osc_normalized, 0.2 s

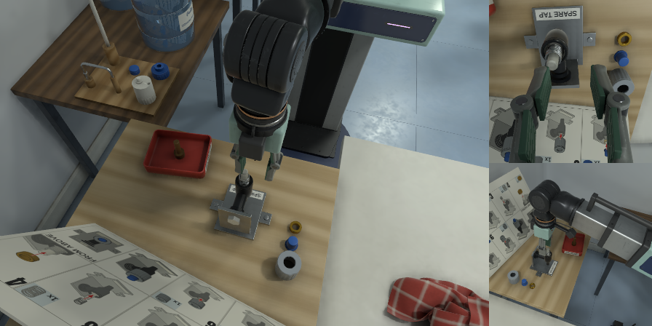R 642 -85 158, 0 0 -100, 0 100 0, 38. Camera 922 -31 617, -52 -13 -84, -28 96 2

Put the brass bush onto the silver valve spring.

[0.038, 0.224, -0.061, 0.000, 0.000, 0.000, 0.21]
